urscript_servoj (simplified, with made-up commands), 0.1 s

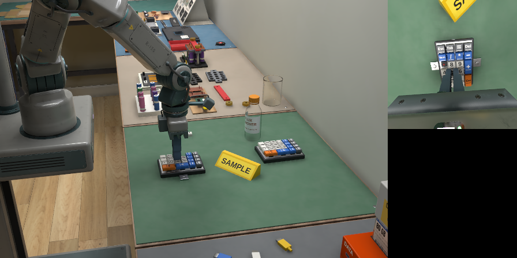R joints -105 -43 -120 132 -62 42 32, 392 -153 39, 0 0 -100, -1 -100 0, 4. Torso joints 479. Base. Camera 249 -1245 652, 15 88 -44, 98 -18 -2
servoj([-1.8409, -0.7582, -2.0949, 2.3014, -1.0807, 0.7381, 0.5553])
rq_move(246)
set_torso([0.479])
set_base([0.000, 0.000, 0.0000])

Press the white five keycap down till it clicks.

servoj([-1.8763, -0.7889, -2.1429, 2.2983, -1.1289, 0.7169, 0.5917])
rq_move(239)
set_torso([0.478])
set_base([0.000, 0.000, -0.0001])
